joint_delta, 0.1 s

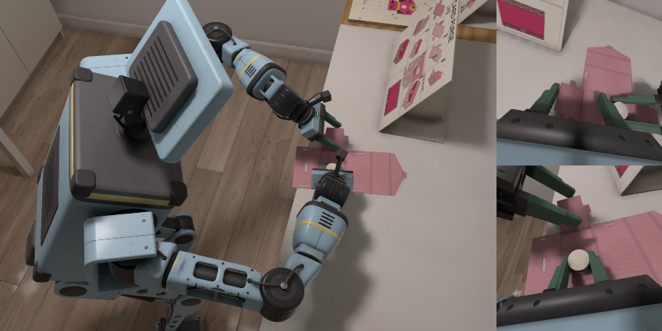R joints 110 29 -88 85 -84 37 -24, 622 3 802, 25 72 -65, 94 -33 0, 35. L joints 114 34 -87 100 -135 61 58, 658 93 840, 67 -23 -70, -33 -95 0, 72. Torso joints 308. Base. Camera 322 -755 2050, 4 56 -83, 98 -19 -8

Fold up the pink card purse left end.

R496495496492499502496466 L513485502502509518508499 T499 B500500500
